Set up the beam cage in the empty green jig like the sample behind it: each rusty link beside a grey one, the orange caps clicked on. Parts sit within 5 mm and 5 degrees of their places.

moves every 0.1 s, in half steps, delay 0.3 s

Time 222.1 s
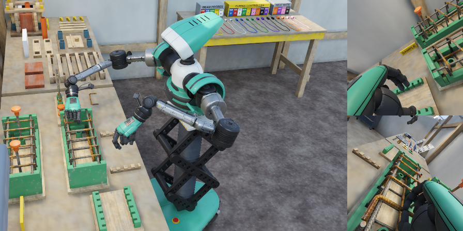C533 R401784660509597476526474407000t517536605i519553608m506544563r490541557l479538554e441736756 L470747577500600500588500548041t515481625i524426625m506426626r491460565l479461560e572719568

Rt500497500i500503500
Rt500497500i500503500m500500501r500500501
Rt500500501i499505500m500500505r500499504l500500502
Rm500499507r500499503
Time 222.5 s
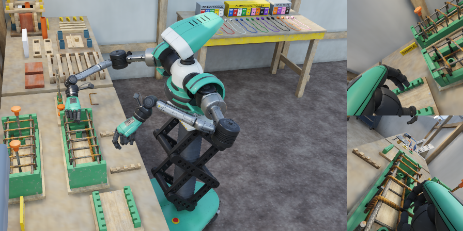C533 R401784660509597476526474407002t517533605i519556608m506544563r490541557l479538554e441736756 L470747577500600500588500548041t515481625i524426625m506426626r491460565l479461560e572719568

Rm500499507l500501504
R500498500504500501500t500501500m500500506r500500502
R500498500512500504500m500500502l500501503
R499498498522500508500m500501502r500500502
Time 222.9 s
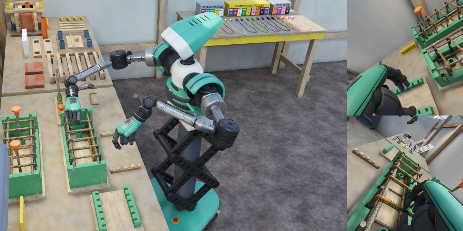C533 R401784660509597476526474407005t517532606i518561608m506543569r491540561l479538556e441736756 L470747577500600500588500548041t515481625i524426625m506426626r491460565l479461560e572719568

R501498496530500509500m500501502r499500502l500500501
R503500495535500511500
R501500497538500513500r500500502e489460466
R501500497535500511500r500500502
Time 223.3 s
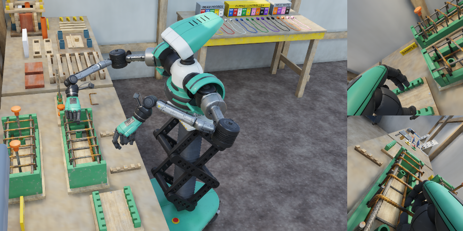C533 R400784660506599484526483405004t517533606i518561608m506543572r491541563l479539559e440734754 L470747577500600500588500548041t515481625i524426625m506426626r491460565l479461560e572719568

R499498498531500511500r500500502
R502500499524500509500
R502500499516500505500
R502500499509500503500
